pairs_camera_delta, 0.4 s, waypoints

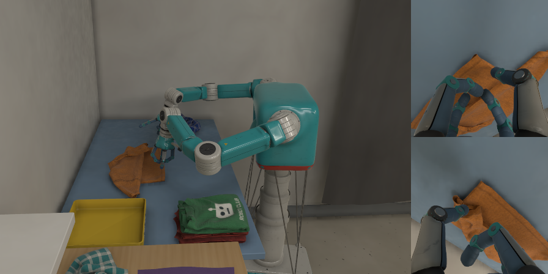R -233 -10 1814, -38 87 31, 13 38 -92, 48, tips 0 -30 123, -17 0 79, 0 32 123, -98 0 106. L -186 110 1545, -20 91 35, 13 38 -92, 48, tips 0 31 123, 3 0 109, 0 -30 123, -11 0 115. Base. Camera 786, 4 -92 -38

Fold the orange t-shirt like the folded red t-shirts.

R: position x=-2 y=+15 z=+5 rotation rx=-0.2 ry=+0.6 rz=+0.1 grip=+1 index index_x=+0 index_y=+0 index_z=+1 middle middle_x=+0 middle_y=+0 middle_z=+0 ring ring_x=+0 ring_y=+0 ring_z=+0 | L: position x=-4 y=+10 z=+13 grip=+1 thumb thumb_x=+0 thumb_y=+0 thumb_z=+0 index index_x=-15 index_y=+0 index_z=-17 middle middle_x=+0 middle_y=+0 middle_z=+0 ring ring_x=-23 ring_y=+0 ring_z=+8 | base forward=+0 left=+0 turn_left=+0.1
